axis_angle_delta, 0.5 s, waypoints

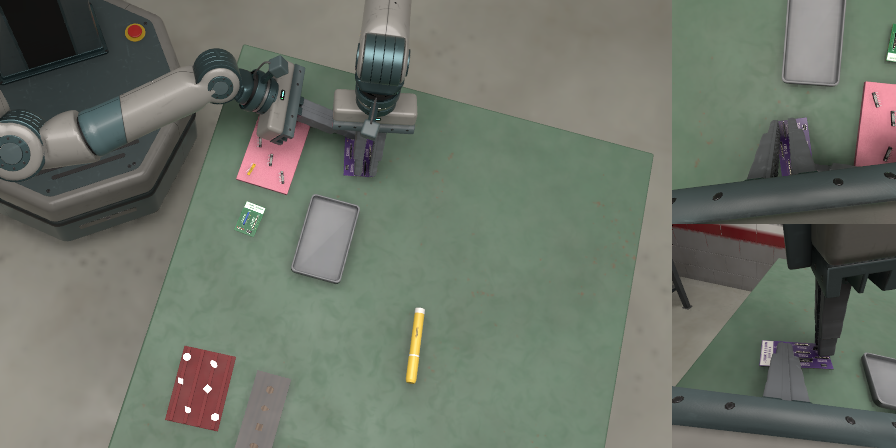R 546 453 821, 44 77 -47, 87 -49 0, 0. L 616 449 822, 24 -10 -97, -40 -92 0, 13. Camera 1167 61 2394, -28 18 -94, 37 93 7

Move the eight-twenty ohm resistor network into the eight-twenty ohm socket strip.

right position: 0.1 0.0 -0.8; rotation: -0.86 0.49 -0.11 1.1
left position: 0.0 0.1 0.1; rotation: -0.20 0.78 0.59 0.1; gripper: 0.0
